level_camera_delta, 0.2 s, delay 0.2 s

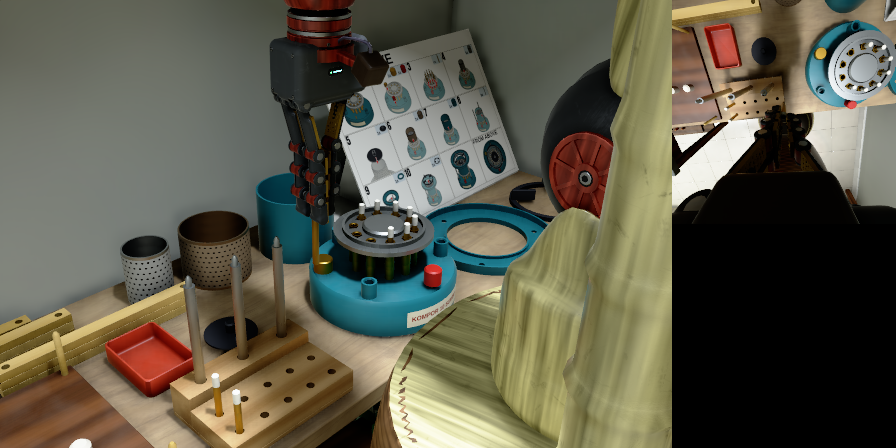R -21 334 694, -2 100 -1, 77 2 64, 7. Camera 564, 0 46 89, 100 1 0

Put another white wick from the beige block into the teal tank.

R537491594501500498493
